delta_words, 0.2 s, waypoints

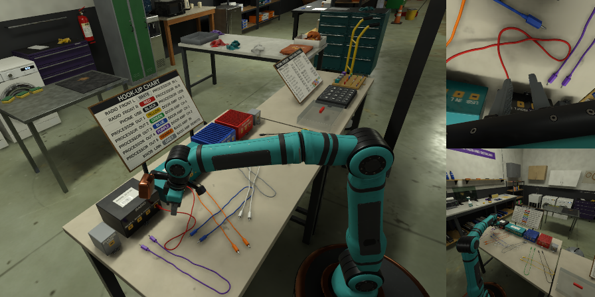R -215 725 680, -23 97 3, -6 1 -100, 28. Base. Camera 815, -3 57 82, 100 5 0

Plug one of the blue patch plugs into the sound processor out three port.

R right 55 near 39 tipaway 1 ccw 26 tipright 8 B500500500
